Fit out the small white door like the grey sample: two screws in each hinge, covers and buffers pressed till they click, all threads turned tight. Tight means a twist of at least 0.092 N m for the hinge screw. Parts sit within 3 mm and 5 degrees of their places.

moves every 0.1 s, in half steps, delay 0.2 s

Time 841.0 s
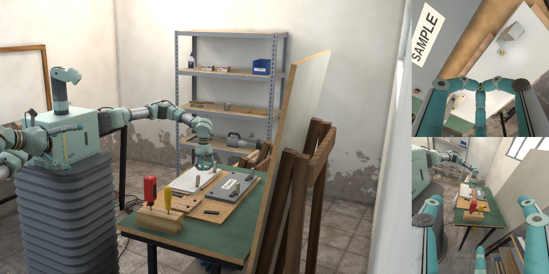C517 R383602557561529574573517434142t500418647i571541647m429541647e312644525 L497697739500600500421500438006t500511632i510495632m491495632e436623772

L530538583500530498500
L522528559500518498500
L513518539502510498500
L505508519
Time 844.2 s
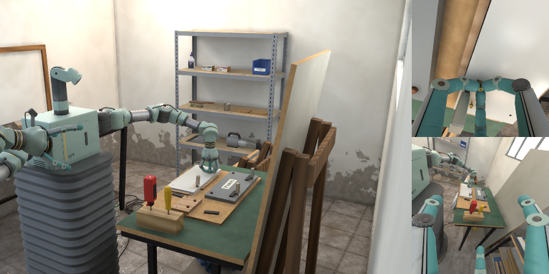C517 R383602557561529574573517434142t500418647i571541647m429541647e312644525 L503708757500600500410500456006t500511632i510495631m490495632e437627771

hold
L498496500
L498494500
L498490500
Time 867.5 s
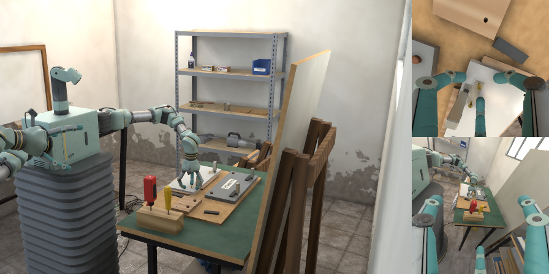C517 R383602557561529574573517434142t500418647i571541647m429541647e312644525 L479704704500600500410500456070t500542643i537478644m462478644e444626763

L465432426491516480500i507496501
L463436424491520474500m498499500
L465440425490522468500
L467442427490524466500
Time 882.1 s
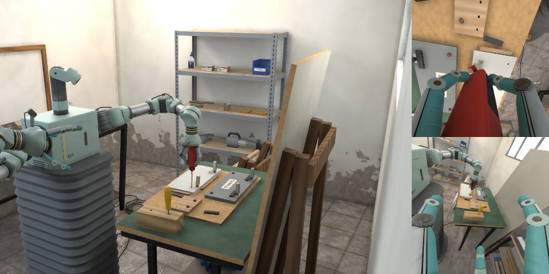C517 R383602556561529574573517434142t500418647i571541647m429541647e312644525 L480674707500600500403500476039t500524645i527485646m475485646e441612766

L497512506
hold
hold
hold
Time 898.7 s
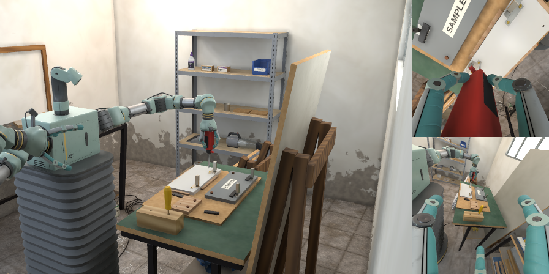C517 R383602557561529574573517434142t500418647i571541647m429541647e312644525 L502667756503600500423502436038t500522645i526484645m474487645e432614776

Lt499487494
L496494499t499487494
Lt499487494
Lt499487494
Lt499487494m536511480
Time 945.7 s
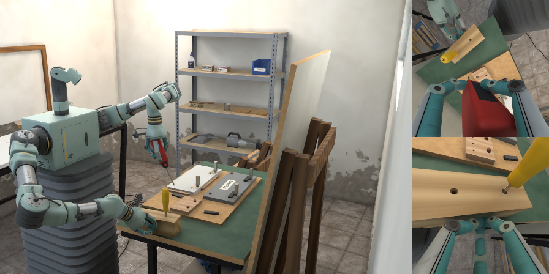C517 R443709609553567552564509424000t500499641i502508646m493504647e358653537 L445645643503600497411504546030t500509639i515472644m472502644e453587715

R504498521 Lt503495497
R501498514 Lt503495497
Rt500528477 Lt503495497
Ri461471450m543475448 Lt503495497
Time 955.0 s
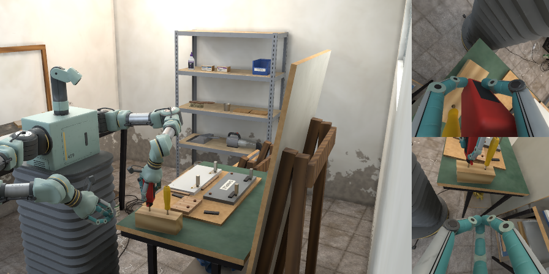C517 R410672565553567552564509424000t500495645i505506648m492504648e309628523 L434681628469593518432465564032t500511641i520475646m471503644e457612687

Lt500522504i517499500m491483502
Lt500530505i523497501m484480502
Lt500534504i527493501m480478502
Lt500525502i518495500m486482501
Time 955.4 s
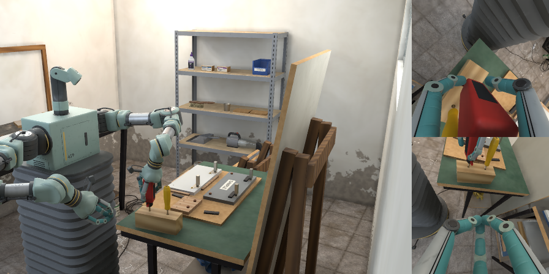C517 R410672565553567552564509424000t500495645i505506648m492504648e310628523 L434681628469593518432465564051t500527644i530475646m466493645e457612687

Li508498500
hold
Lt500502500i500501500
Lm500499500
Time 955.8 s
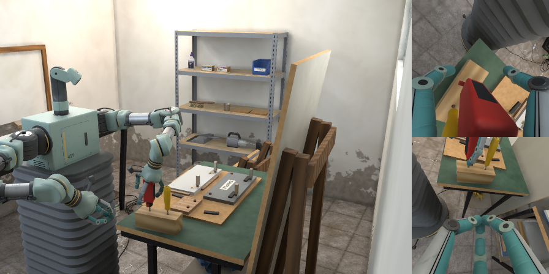C517 R410672565553567552564509424000t500495645i505506648m492504648e310628523 L434681628469593518432465564099t500556647i551470647m450473647e457612687

Li500501500m500499500
hold
L500496502498500498500
L500496502497498493500
L502494502496498491500
L504494503494496489500
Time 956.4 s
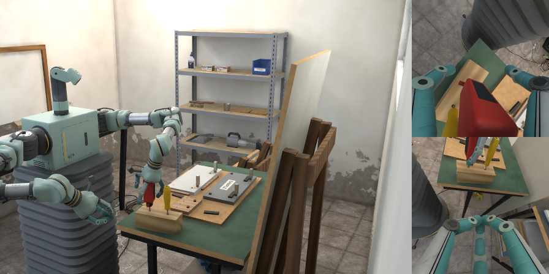C517 R410672565553567552564509424000t500495645i505506648m492504648e310628523 L434680628470594518431466564100t500558647i551471647m450471647e457612687

L504492503494496489500
L504494503494496489500
L504494503494496489500
L504494503494496489500
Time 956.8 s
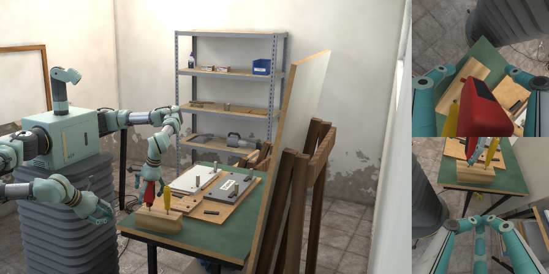C517 R410672565553567552564509424000t500495645i505506648m492504648e310628523 L435680628476596514427473563100t500558647i551471647m450471647e457610689

L504492503494496489500
L504494503492496486500
L504494503492496486500
L502494502494496489500
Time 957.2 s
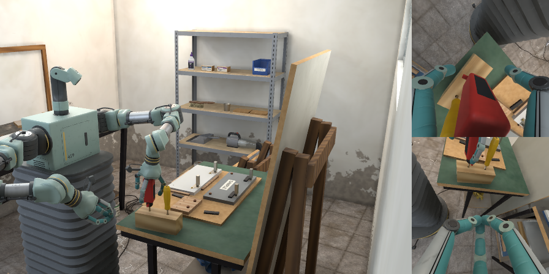C517 R410672565553567552564509424000t500495645i505506648m492504648e310628523 L436679627483598510424480562100t500558647i551471647m450471647e457609690

L502492502494498489500
L504494503494496489500
L504494503494496487500
L504494503494496489500
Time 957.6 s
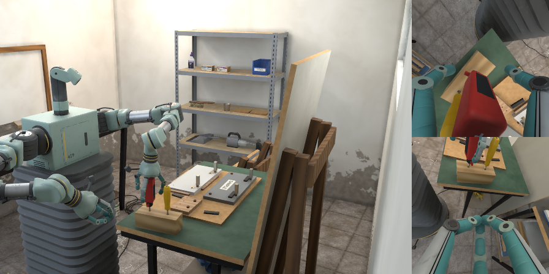C517 R410672565553567552564509424000t500495645i505506648m492504648e310628523 L437678627490599506422489561100t500558647i551471647m450471647e457608692

L504494503494498489500
L504494503494498489500
L502494502494496491500
L502496502495498493500
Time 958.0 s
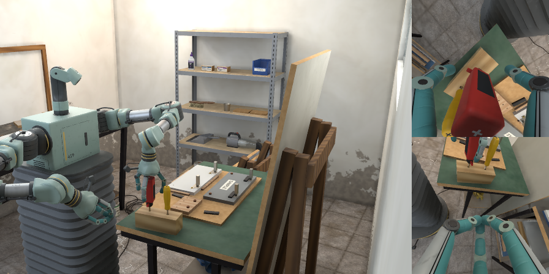C517 R410672565553567552564509424000t500495645i505506648m492504648e310628523 L438678627497600502420496560100t500558647i551471647m450471647e457606693

hold
hold
hold
Lt500501500m499499500
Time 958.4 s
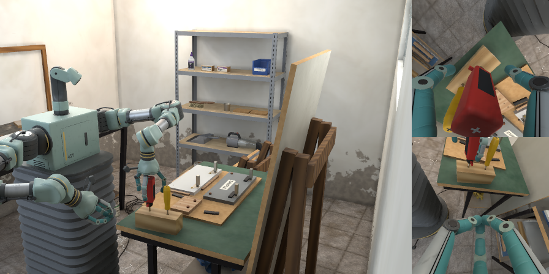C517 R410672565553567552564509424000t500495645i505506648m492504648e310628523 L438678627500600500420500559100t500558647i551471647m450471647e458606694

Lt500506501i504497501m495497501
Lt500514501i512493501m488493501
Lt500520500i517490500m482490500
Lt500518499i516491499m484491499
hold
Rt500501500 Lt500505499
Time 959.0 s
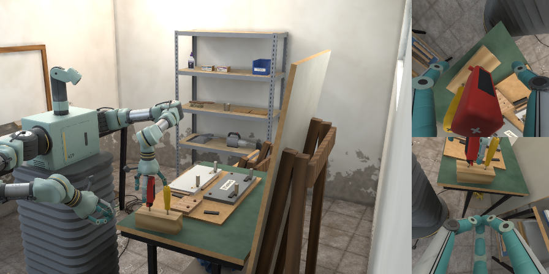C517 R410672565553567552564509424000t500495645i505506648m492504648e310628523 L438678627500600500420500559138t500578647i567461647m433462647e457606694

Lt500501500
hold
L497480504t500490500i494504500m506503500
L497434504t500487500i490506500m511506500
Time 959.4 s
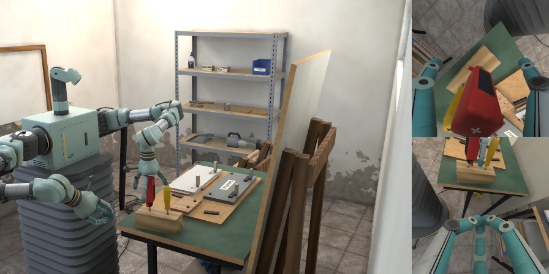C517 R410672565553567552564509424000t500495645i505507648m492504648e310628523 L438678627500600500420500559142t500582646i571459647m429459646e457606694

L499402504500498498500t500488500i490506500m510506500
L505410505498498498500t500492500i491505500m510506500
L513444508497494495500t500494500i490505500m510506500
L528468513494490491500t500495500i490506500m510506500
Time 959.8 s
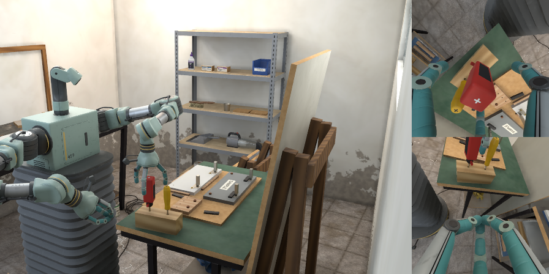C517 R410672565553567552564509424000t500495645i505507648m492504648e310628523 L438665627501600500419501559121t500568647i560465647m441466647e456598695

L545474518488484486500t500495500i491506500m510506500
L562476526484480479500t500494500i490506500m510506500
L572478529480476476500t500493500i490506500m510506500
L577484532476474473500t500492500i490505500m510506499
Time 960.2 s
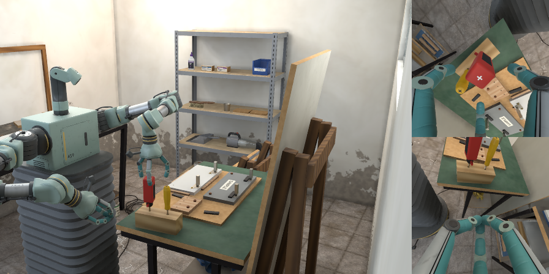C517 R410672565553567552564509424000t500495645i505507648m492504648e310628523 L446660629508600494415510552099t500561647i549472647m453473647e456595701

L577494532474472473500t500492500i490506496m510506494e508520567
L574508532472472475500t500491500i490506492m511506490
L570526529472474477500t500491500i490506489m511506488
L564544528472474477500t500490496i491505489m504502494
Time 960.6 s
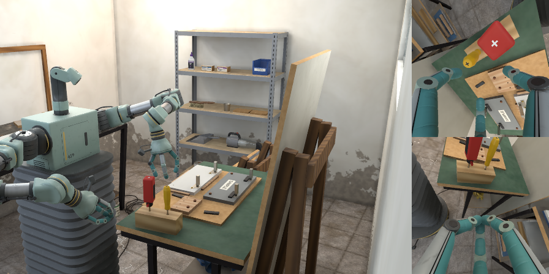C517 R410672565553567552564509424000t500495645i505507648m492504648e310628523 L460659634526595482411530534072t500552647i536480644m466481642e457597713

L562556529473474479500t500488491i496502494m503502495
L558562529476474486500t500488488i497501496m502501497
L558564527481476494500t500489492i499500499m502501499
L558566527487476506500t500490499i491505495m509505495
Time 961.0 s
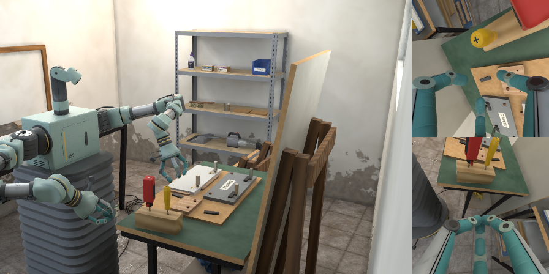C517 R410672565553567552564509424000t500495645i505507648m492504648e310628523 L470666638539588474412544517053t500539641i528484634m472484634e458604721

L562564526495476517500t500502502i500501500m500500499
L562564526501474527500t500501497i501500500m499499500
L563562524506474532500t500498497i497502499m503502499
L561564523510474534500t500499496i502499500m498499501
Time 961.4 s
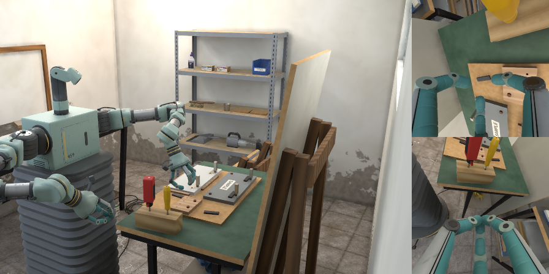C517 R410672565553567552564509424000t500495645i505507648m492504648e310628523 L482679642537589475408538499044t500533637i525486632m475486631e459616727

L563562524512474535500t500499498i502499501
L563562524514474533500
L561562523515474531500
L561562523515474529500
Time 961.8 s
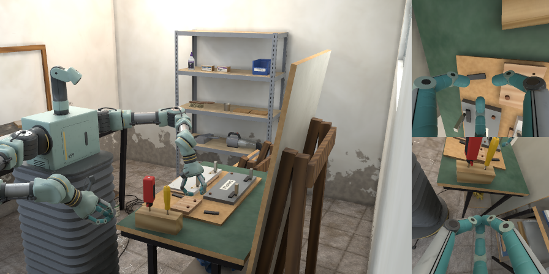C517 R410672565553567552564509424000t500495645i505507648m492504648e310628523 L493691647521597486403519485044t500531633i526485632m474485632e460621721

L555560522515474527500
L547554519512478523500
L534544514509484516500
L521530510506490509500
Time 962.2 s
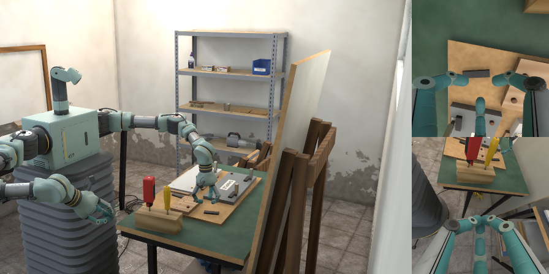C517 R410672565553567552564509424000t500495645i505507648m492504648e309628523 L503702650505600497404504472045t500531633i527485633m474485632e461627709

L509516506503494505500
L501506504
hold
L499498504
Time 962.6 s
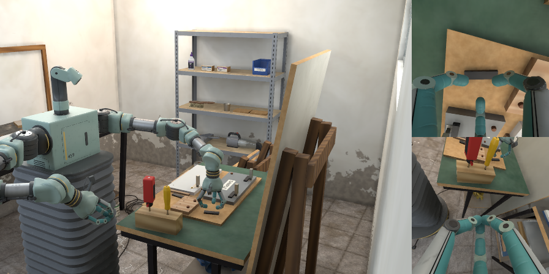C517 R410672565553567552564509424000t500495645i505507648m492504648e309628523 L506707651500600500406500467045t500531633i527485633m474485632e460630703

hold
hold
hold
hold
hold
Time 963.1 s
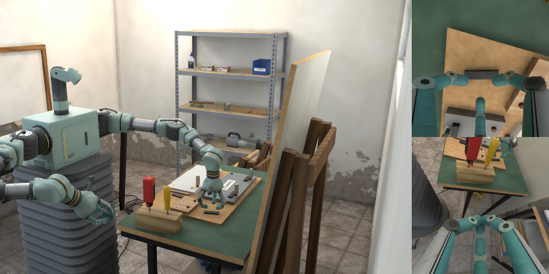C517 R410672565553567552564509424000t500495645i505507648m492504648e309628523 L506707651500600500406500467045t500531633i527485633m474485632e460630703

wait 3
L496502497
Rm507499497 L494506491
L491514484500498500500
L491518482
L493522484
L493524493
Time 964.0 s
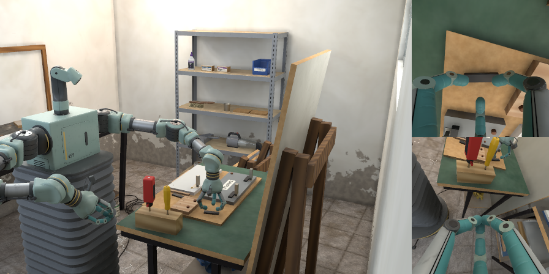C517 R410672565553567552564509424000t500495645i505507648m492504648e309628523 L505709649500600500406500466045t500531633i527485633m474485632e460632701

L496524499
L498520502
L498512502
hold
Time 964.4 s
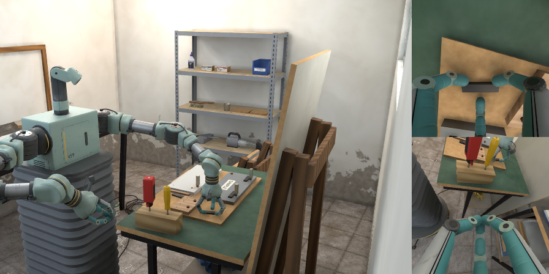C517 R410672565553567552564509424000t500495645i505507648m492504648e309628523 L505713648500600500406500466045t500531633i527485633m474485632e459635699

hold
Lt500501500
Lt500494500i493504500m507504500
Lt500490500i490505500m510506500
Lt500494500
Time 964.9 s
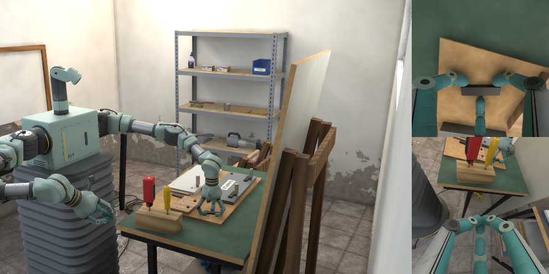C517 R410672565553567552564509424000t500495645i505507648m492504648e309628523 L505714647500600500406500466045t500531632i526485632m473485632e459635698

Lt500497500i496502500m504502500
Lt500498500i501500500m499499500
hold
Lt500497500
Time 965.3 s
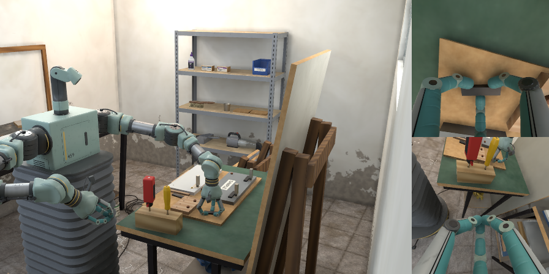C517 R410672565553567552564509424000t500495645i505507648m492504648e309628523 L505714647500600500406500466028t500523632i518489632m481489632e459635698

Lt500501500i498501500m502501500
Lt500499499i495503498m505503498
hold
Lt500498499m505503498
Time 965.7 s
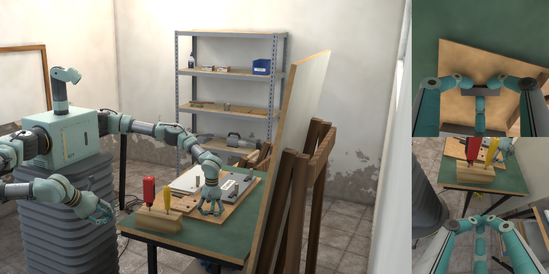C517 R410672565553567552564509424000t500495645i505507648m492504648e309628523 L505714647500600500406500466028t500521632i519489632m481489632e459635698

Li496502498
Li496501499
hold
hold
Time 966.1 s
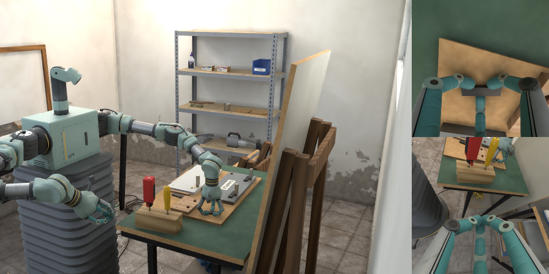C517 R410672565553567552564509424000t500495645i505507648m492504648e309628523 L505714647500600500406500466025t500521631i517492631m482490631e459635698

L497494504
L497488504
L497482504
L497478504500498500500
L496478509
L497476516500496500500
